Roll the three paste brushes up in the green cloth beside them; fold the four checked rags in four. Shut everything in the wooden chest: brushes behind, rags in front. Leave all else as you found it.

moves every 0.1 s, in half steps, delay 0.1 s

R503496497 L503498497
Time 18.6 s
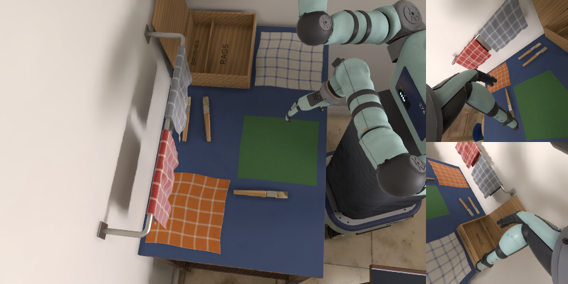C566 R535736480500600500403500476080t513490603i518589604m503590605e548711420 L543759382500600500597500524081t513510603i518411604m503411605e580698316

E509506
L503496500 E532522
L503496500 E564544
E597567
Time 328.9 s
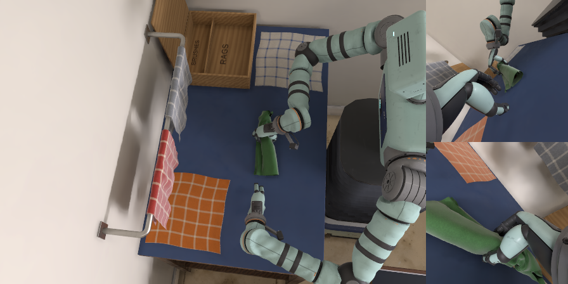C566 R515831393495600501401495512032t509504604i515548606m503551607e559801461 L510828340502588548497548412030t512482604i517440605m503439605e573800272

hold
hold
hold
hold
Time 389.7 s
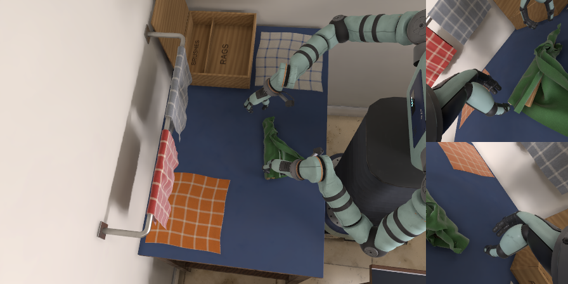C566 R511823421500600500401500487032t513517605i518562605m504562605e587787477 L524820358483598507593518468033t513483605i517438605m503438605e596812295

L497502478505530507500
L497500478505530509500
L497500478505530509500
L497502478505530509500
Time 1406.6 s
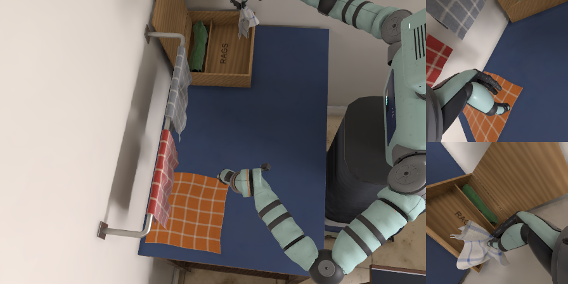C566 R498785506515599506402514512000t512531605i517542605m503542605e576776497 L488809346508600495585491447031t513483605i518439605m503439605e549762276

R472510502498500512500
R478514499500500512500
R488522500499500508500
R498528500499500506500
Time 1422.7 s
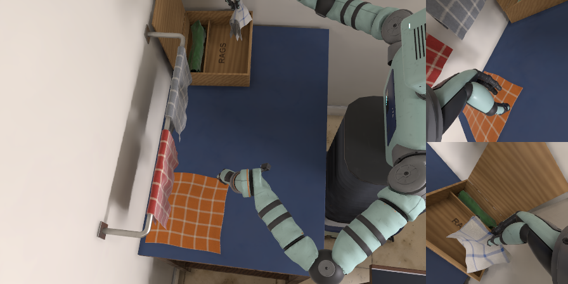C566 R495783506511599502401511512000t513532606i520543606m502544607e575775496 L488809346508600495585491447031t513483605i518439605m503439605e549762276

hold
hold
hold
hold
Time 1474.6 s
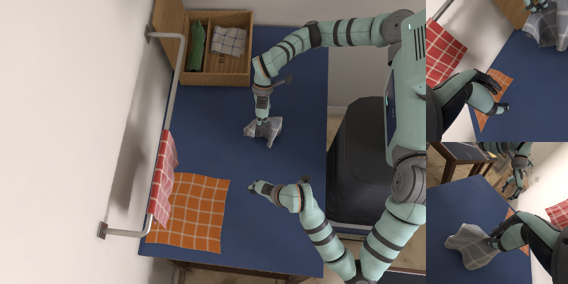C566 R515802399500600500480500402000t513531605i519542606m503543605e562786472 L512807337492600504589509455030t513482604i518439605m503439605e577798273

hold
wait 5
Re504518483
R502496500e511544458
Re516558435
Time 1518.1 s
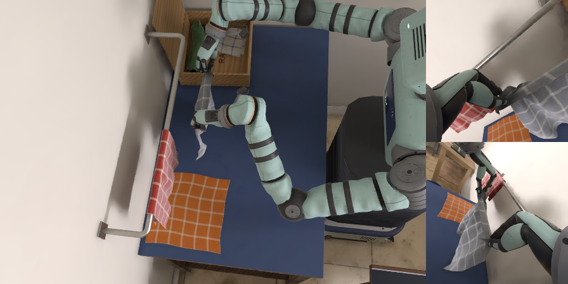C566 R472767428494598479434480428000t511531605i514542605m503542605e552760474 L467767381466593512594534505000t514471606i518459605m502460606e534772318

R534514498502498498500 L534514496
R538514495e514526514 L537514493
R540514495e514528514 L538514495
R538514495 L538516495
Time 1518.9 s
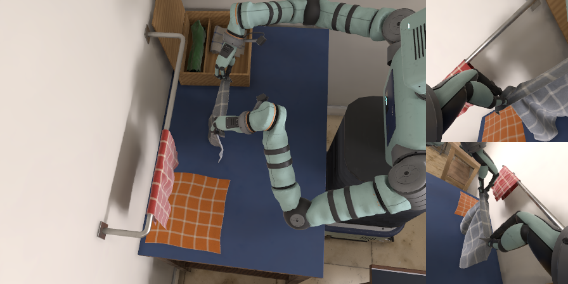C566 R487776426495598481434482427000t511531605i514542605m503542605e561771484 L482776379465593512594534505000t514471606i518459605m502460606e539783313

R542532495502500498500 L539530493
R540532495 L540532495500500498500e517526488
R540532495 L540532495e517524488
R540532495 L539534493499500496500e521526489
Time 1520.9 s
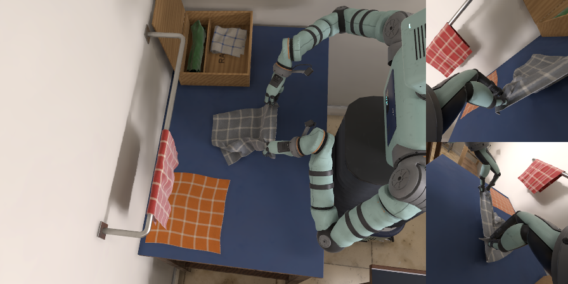C566 R527815421498599484433486427000t511531605i514542605m503542605e595798493 L522815374473596512596526505000t514471606i518459605m502460606e565808301

R533530494502498498500 L533530494501500496500e520510485
R531530494 L529528494e521508487
R528524496502500500500 L528526494499500496500e517506490
R524520497 L526522497
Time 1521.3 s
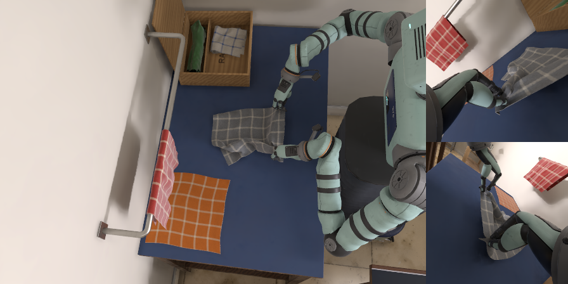C566 R534822420498599485434488426000t511531605i514542605m503542605e601801493 L528822373475596513597524505000t514471606i518459605m502460606e570810298

R522520497502500498500 L522518497499500496500
R522518497 L520516495499500496500
R520516495502500498500 L520516495499500496500
R520514495 L520516495501500496500
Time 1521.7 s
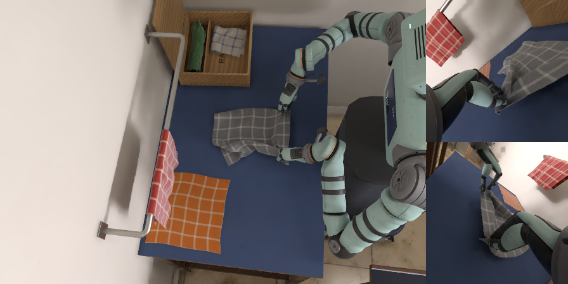C566 R539827419499599486433489426000t511531605i514542605m503542605e605803492 L533827373478597513598522505000t514471606i518459605m502460606e573812297

R520514497502500500500 L520516495501500496500
R518516498502500500500 L518516498
R518514498e517510492 L516514498499500496500
R516510498502500500500e515510492 L514512496
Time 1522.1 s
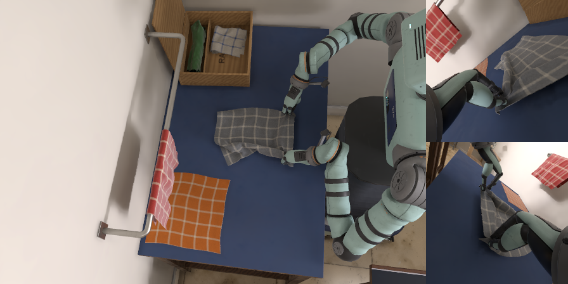C566 R542831419500599487433490426000t511531605i514542605m503542605e609805492 L537831372481597513598519505000t514471606i518459605m502460606e576812296

R512506498 L512506496
R506504499 L508502497
R504502499 L504500499
L502500500
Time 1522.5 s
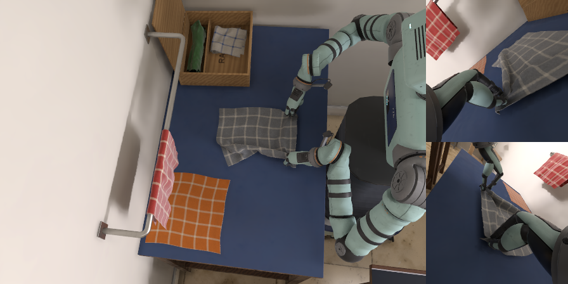C566 R544833419500599488433491426000t511531605i514542605m503542605e611806491 L539833372482597513598518505000t514471606i518459605m502460606e577813295

hold
hold
Rm501496498 Li499510496
Rt502509496i503496498m500501499 Lt499487495i499504498m501499498
Rt502498499i503507500m500511500 Lt499500498i500491500m501488500
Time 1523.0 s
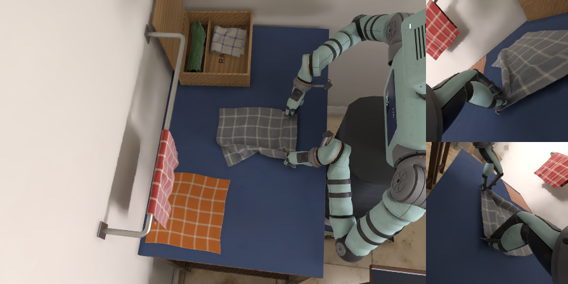C566 R544833419500599488433491426000t511531605i514542605m504542605e611806491 L539833372482597513598518505000t515471606i519459605m502459606e577813295

Rt501489500i502517501m500515500 Lt498509499i500483501m500484500
Rt500487500i501517500m500515500 Lt498511499i500482500m501486499
Rt500490501 Lt499510500m501490500
Rt500496500 Li499495499
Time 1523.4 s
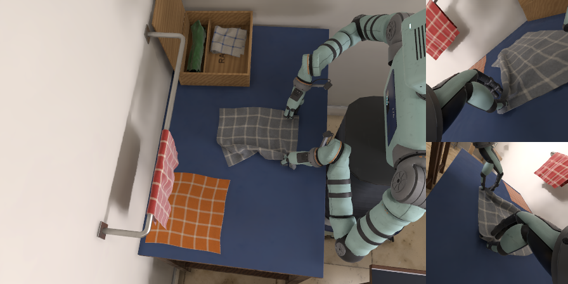C566 R544833419500599488433491426023t512521604i518557605m504557605e611806491 L539833372482597513598518505022t513478605i518443606m503444605e577813295

Ri500501500
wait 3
R502496500 L502496498
hold
hold
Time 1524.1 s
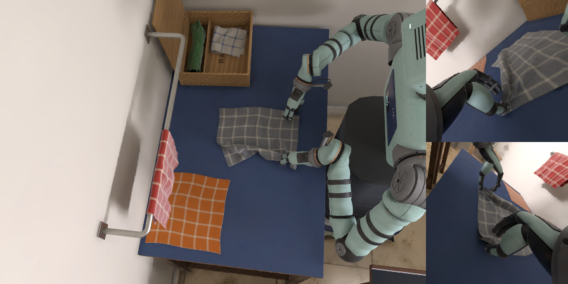C566 R545833419500599488433491426028t513519604i518560605m503560605e611806491 L539833372482597513598518505029t513482605i517440605m504440605e577813295

L502498498
R500496502 L501498496
L501496496
R502494500 L501494496e494496497
R502492502 L501492496e494496497
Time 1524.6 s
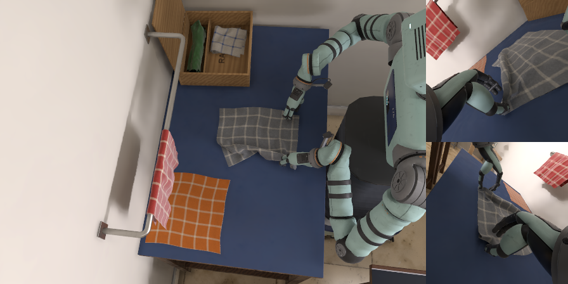C566 R544832419500599488433491426028t513519604i518560605m503560605e611806491 L539833371482597513598518505029t513482605i517440605m504440605e577812294

R503488504 L501488494e499496496
R503484504 L503484490e501496494
R503482504 L504482487
R503482504 L504482487
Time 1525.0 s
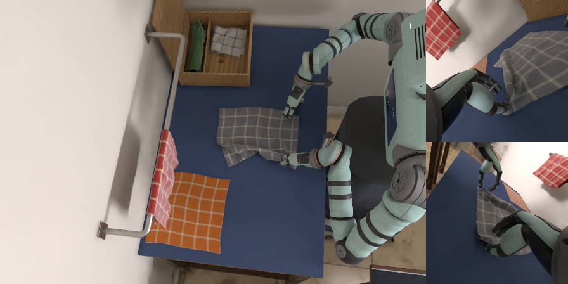C566 R545830420500599488433491426028t513519604i518560605m503560605e611804493 L539830369482597513598518505029t513482605i517440605m504440605e577812293

R499480504500502498500 L500480488
R497480504502506498500 L494480487500502498500
R489480506502514500500 L487480490500504498500
R483480506502520498500 L481476492498506498500
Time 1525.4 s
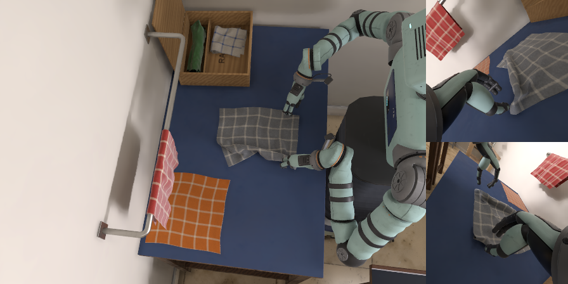C566 R544827421501599488430492429028t513519604i518560605m503560605e609803494 L538827367483598513599517504029t513482605i517440605m504440605e576810291

R479480507504524497500 L475476493497506496500
R474480505504528497500 L471476494497506496500e467478494
R472480506504530497500 L469476494497508496500
R472480506504530497500 L467476494497508496500
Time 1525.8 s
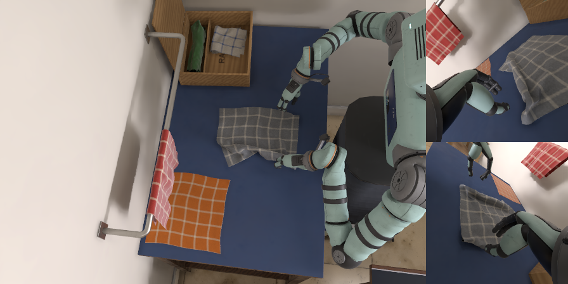C566 R538823423501599490418495443028t513519604i518560605m503560605e603803492 L532822365486598512599514499029t513482605i517440605m504440605e570806289

R472480506504528499500 L469476494497508496500
R474482505506528499500 L471476494497508496500
R474482505506530497500e467504478 L469476496497508496500
R472482506504528497500 L467476496497508496500
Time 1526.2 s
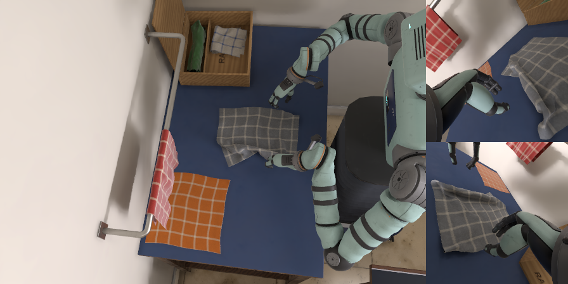C566 R532819425501600493407498463028t513519604i518560605m503560605e596803489 L525817364490599511599511492029t513482605i517440605m504440605e564801288

R472486504502526498500 L465482496497510496500
R470492502504526499500 L462486499497510496500
R468496500504524499500 L458490503497510496500
R467500498502522500500 L456494506496512497500
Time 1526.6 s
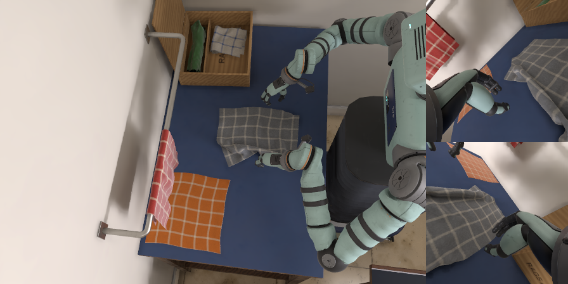C566 R524817425501600495401501485028t513519604i518560605m503560605e589803484 L515814364495599509598506484029t513482605i517440605m504440605e559795287

R467502498502520502500 L454496506495512495500
R467502498502520502500 L454496506497512494500
R469502498500520502500 L458496505497510496500
R471502498500518502500 L462496505497510496500
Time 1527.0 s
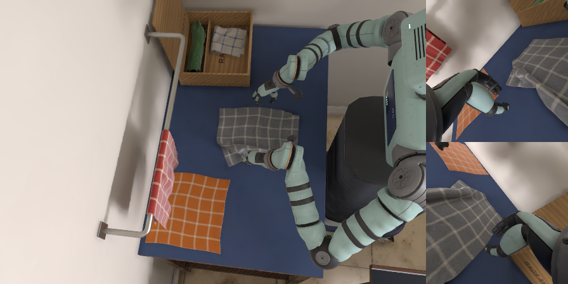C566 R516818425500600496400500501028t513519604i518560605m503560605e584804478 L505814365500600506597502475029t513482605i517440605m504440605e553791289

R480500499502514502500 L472496504498508498500
R488498500502510500500 L484496502500504500500
R496498501500504500500 L494498501
hold
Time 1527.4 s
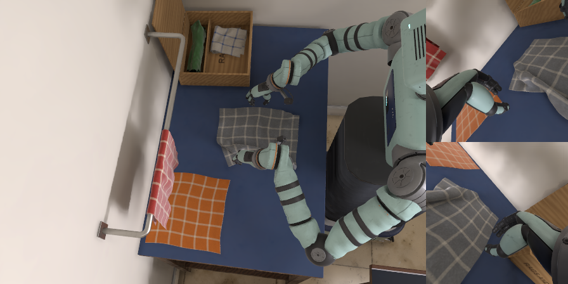C566 R512819425500600497400501509028t513519604i518560605m503560605e582804475 L500814366502600505596500471029t513482605i517440605m504440605e551789291

hold
hold
hold
R502498500 L498500502500498500500t500494500i500504500m500506500
R502500500 L495504507498496500500t500488500i500510500m500511500
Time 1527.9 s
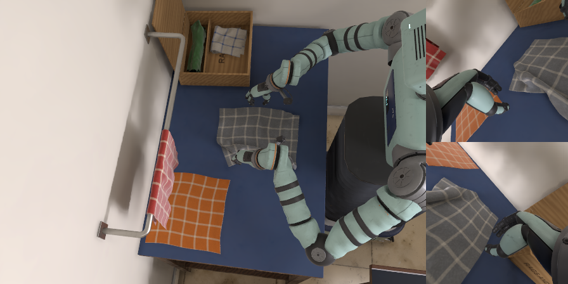C566 R512819425500600497400500508028t513519604i518560605m503560605e582805475 L500814366501600505596500471029t513481605i517441605m504440605e551789291

R502506498502502500500 L489510511498494500500t500495500i500505501m500504500
R504508497 L484514514498490500500t500494499i500503500m500502499
R504508497 L480516515498488500500t500498500i500502500m500503500
R502510500502502502500 L480516517498488502500t500499500m500501500
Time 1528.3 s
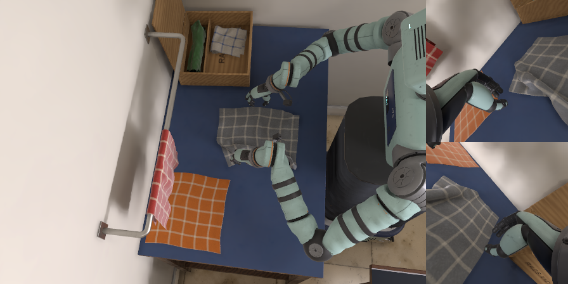C566 R513821424500600497400500509028t513519604i518560605m503560605e583805475 L497817368502600504597499477013t513473604i517447605m504447605e550791296

R502510500 L480518517496486503500t500496499i500504499m500502499
R504510497502502500500 L478518517496486501500t500499500i500502500m500501500
R504510497 L478518517498486500500t500496499i500502499m500502499
R502510498500502500500 L480520517498488502500t500500501i500501500m500501500
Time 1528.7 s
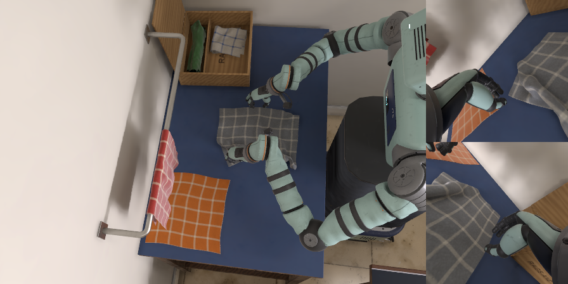C566 R513824424500600499401500511028t513519604i518560605m503560605e584806474 L491823372501600501599499489007t513470604i517451605m504450605e548792304

R502512498502502500500 L482520516498490502500t500499500
R504514497 L486520514498490502500t500496499i500503500m500501500
R504518499 L491522509498492502500t500499499i500499500m500499500
R502524500 L497524506t500496499i500502499m500501500
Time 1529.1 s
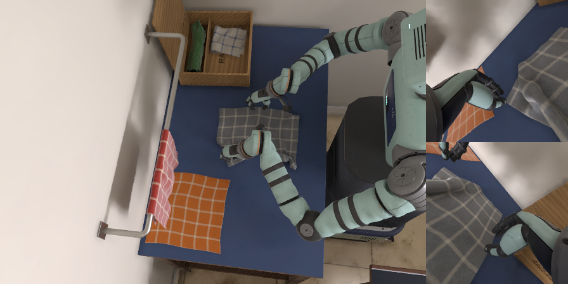C566 R513828424500600500401500512028t513519604i518560605m503560605e585807474 L487828375500600500600500495004t513468604i517452605m504451605e547794310

R502524500 L501524504t500503501i500499501
R502522500 L502522502
R502520500 L502520502
R502516500 L502516502
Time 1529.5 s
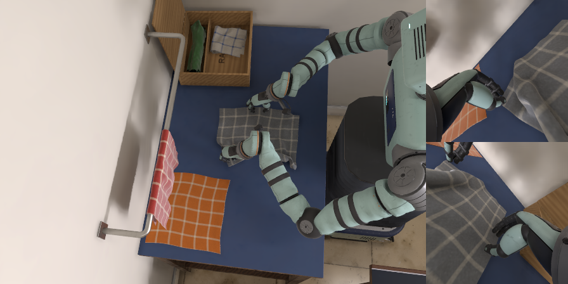C566 R513833424500600500401500512028t513519604i518560605m503560605e586808474 L487833376500600500600500496006t513469604i517451606m504451605e548795311

R502510500 L502510500e498498500
R502506498 L502506500e496496499
R502504500 L502502498
R502502500 L502500498
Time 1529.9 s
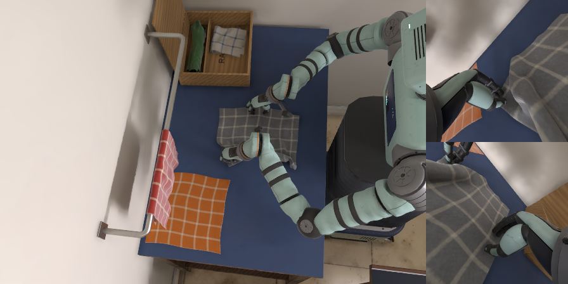C566 R513836424500600500401500512028t513519604i518560605m503560605e587808474 L487836376500600500600500496006t513470604i517452606m504451605e548795310

Rm500500501 Li500500499
hold
hold
hold
L498500500
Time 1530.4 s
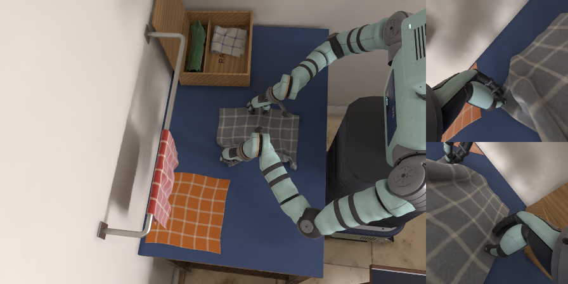C566 R513836424500600500401500512027t513519604i518560605m503559605e587808474 L487836376500600500600500496006t513470604i517452605m504451605e548795310

L496500499
L493500495
L489500493
L487500492t499499500
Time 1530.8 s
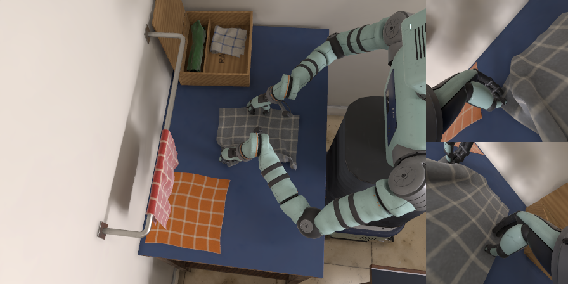C566 R513836424500600500401500512027t513519604i518560605m503560605e587808474 L485836376500600500600500496007t513470605i517452605m504451605e547795310

L487500492
Ri500500501 L487500492
L485500492
Rt500500501 L485500490
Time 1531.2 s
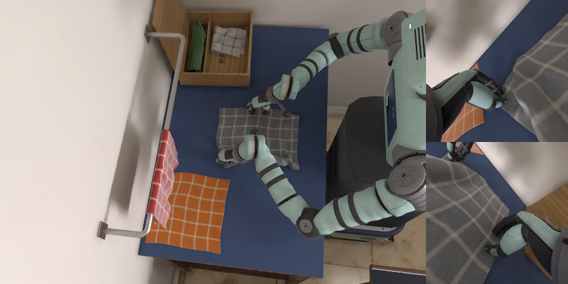C566 R513836424500600500401500512027t513519604i518559606m503559605e587808474 L482836374500600500600500496006t513470605i517452605m504451605e546794310

L485500492
Rt501500500 L485500492
Rt500500499i501500500 L485500492
L485500492
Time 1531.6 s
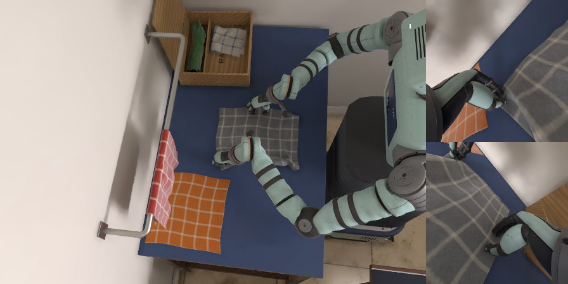C566 R513836424500600500401500512027t513519605i518559606m503560605e587808474 L479836373500600500600500496006t513470605i517452605m504451605e546792311

L485500494
Ri500501499 L485500496
L485500496i500500501
L486500498
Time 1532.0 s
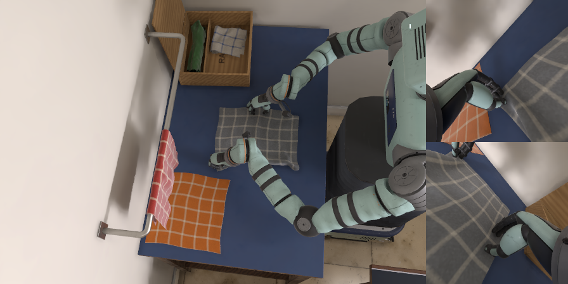C566 R513836424500600500401500512027t513519604i518559605m504559605e587808474 L476836372500600500600500496006t512470605i517452605m504451605e544791311

Rm500501501 L486500498
L490500497
Rt500502500m500499500 L494500499i500498500
Rt500506500i500497500m500498500
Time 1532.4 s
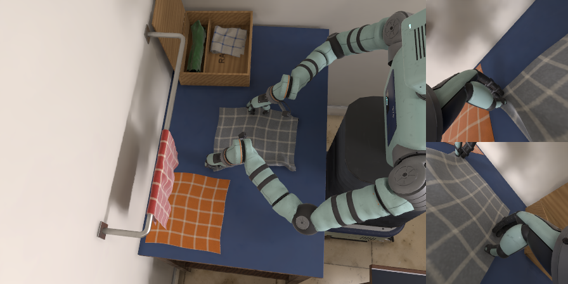C566 R513836424500600500401500512027t513519604i518560605m503559605e587808474 L473836371500600500600500496005t512470605i517453605m504451605e544790313

Rt501509498i499495499m500497499
Rt500507499 Lt501499500
Rt500503500i500497500m500498500
Rt500499501i500500501 Li501498501
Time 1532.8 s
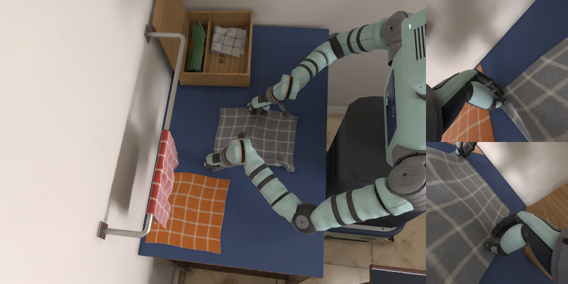C566 R513836424500600500401500512017t513527603i517556604m504557604e587808474 L472836371500600500600500496006t512470605i517452605m504451605e544790313

Ri500500501
Rm500499500 Lt501505499i501493500m500495500
L500496500500502500500t501513499i500486499m500489500
Rt500498500 L500490500500504500500t501515499i500484499
L502482500500508500500i500487500
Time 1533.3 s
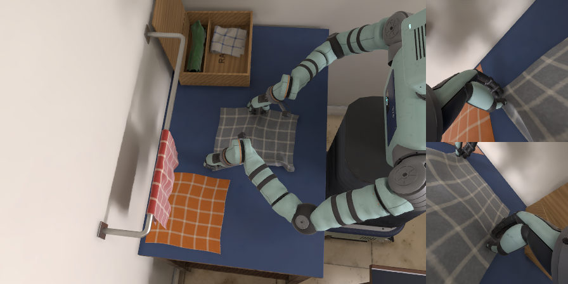C566 R513836424500600500401500512017t513526604i517556605m504555604e587808474 L472836371500600500600500495020t513477604i518443605m504444605e543790312

L504478499500510500500t500503500i500498500
Rm500500501 L504476499500510500500i500503501
L508476501500510500500t499498501
L514480500500508500500
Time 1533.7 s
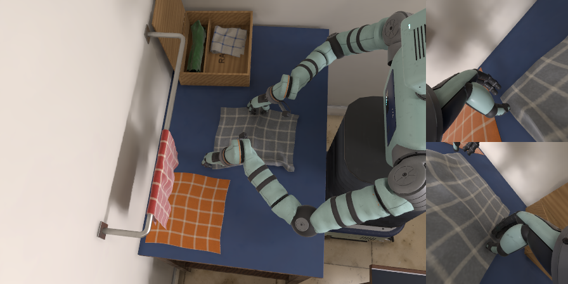C566 R513836424500600500401500512018t513524604i517556605m504555605e587808474 L473832371500600500599500488031t513483604i518438605m504440605e543788310

Rt500499500 L524482501500506500500i500502500
L535482504
L541482503e506502485
L541484503e506502485
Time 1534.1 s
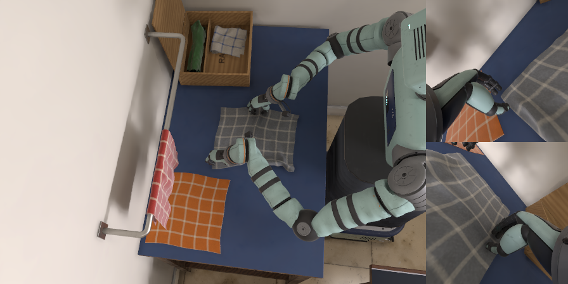C566 R513836424500600500401500512019t513524604i517556605m504555605e587808474 L480828372499600500599500484029t512482604i518440605m504440605e544789306

L541484505e507504489
L543484504
L541486503
L539490505
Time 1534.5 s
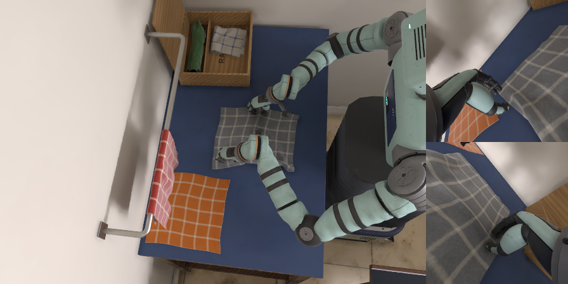C566 R513836424500600500401500512019t513524604i517556605m504555605e587808474 L488825373499600500599501484029t512482605i518440605m504440605e546790303

L537496505
L537500505
L535502505
L535504505
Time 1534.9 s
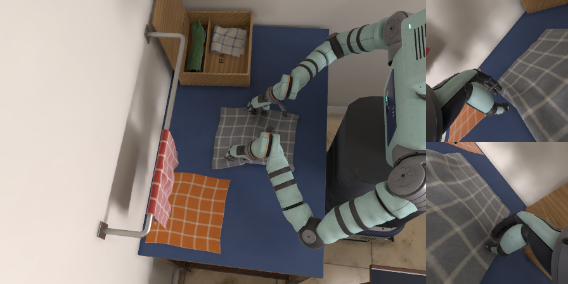C566 R513836424500600500401500512019t513524604i517556605m504555605e587808474 L497825374500600500599500484029t512482605i518440605m504440605e549793302

L535504504
L531502504
L527502505
L519500504
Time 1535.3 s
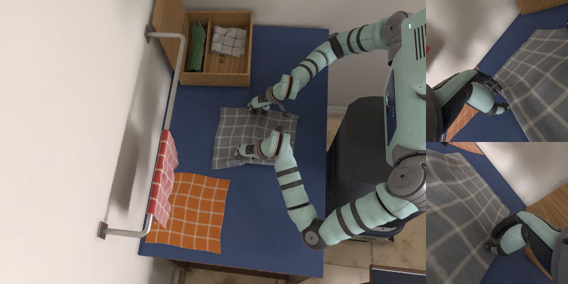C566 R513836424500600500401500512019t513524604i517556605m504555605e587808474 L503826375500600500599500484029t512482605i518440605m504440605e551796302

L512500500
hold
hold
hold
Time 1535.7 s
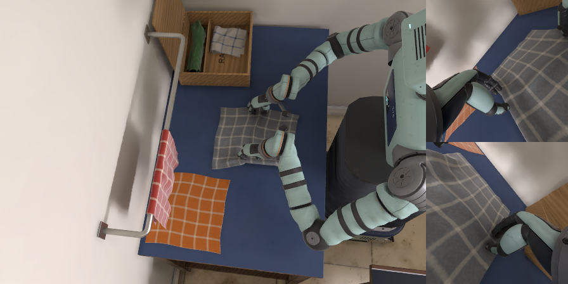C566 R513836424500600500401500512019t513524604i517556605m504555605e587808474 L505827375500600500599500484029t512482605i518440605m504440605e552796302

L501500504
L501504508
L502510512500498500500
L502514514500496500500
L502516514500496500500
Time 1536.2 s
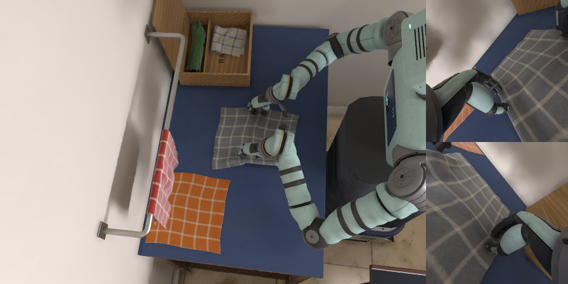C566 R513836424500600500401500512019t513524604i517556605m504555605e587808474 L505829377500600500599500485029t512482605i518440605m504440605e552798305

L502516514
L504518512500498500500
L503516508
L503514504
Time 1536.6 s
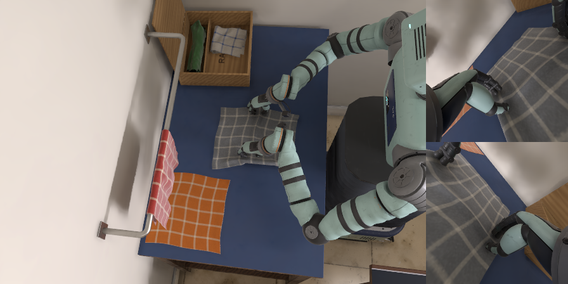C566 R513836424500600500401500512019t513524604i517556605m504555605e587808474 L505833380500600500599500487029t512482605i518440605m504440605e553799307

L500512502e498498498
L500508500
L502506500
L502504500
